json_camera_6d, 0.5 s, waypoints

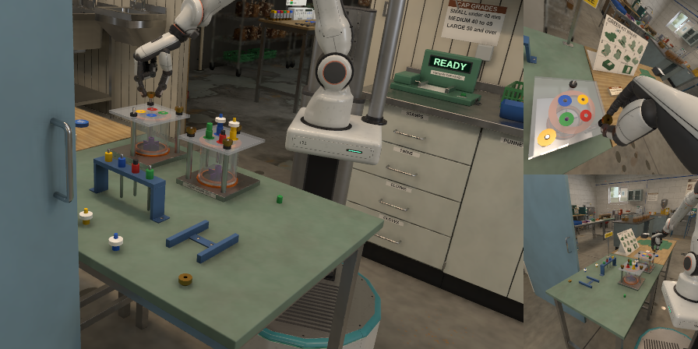R -359 -269 1697, -11 92 38, -97 -1 -25, 10, tips 21 44 176, 22 88 179, 9 64 89, -14 61 80, -31 59 73. Base. Camera 611, 11 -92 -37
{"arm": {"position": [-0.359, -0.269, 1.697], "rotation": [0.230, 0.395, -0.890, -0.967, -0.012, -0.255], "gripper": 0.010, "thumb": [0.021, 0.044, 0.176], "index": [0.022, 0.088, 0.179], "middle": [0.009, 0.064, 0.089], "ring": [-0.014, 0.061, 0.080], "little": [-0.031, 0.059, 0.073]}, "base": [0.000, 0.000, 0.000]}

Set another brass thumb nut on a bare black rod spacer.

{"arm": {"position": [-0.360, -0.262, 1.700], "rotation": [0.230, 0.395, -0.890, -0.967, -0.012, -0.255], "gripper": 0.000, "thumb": [0.021, 0.053, 0.174], "index": [0.024, 0.078, 0.176], "middle": [0.009, 0.063, 0.089], "ring": [-0.015, 0.061, 0.079], "little": [-0.030, 0.059, 0.073]}, "base": [0.000, 0.000, 0.000]}
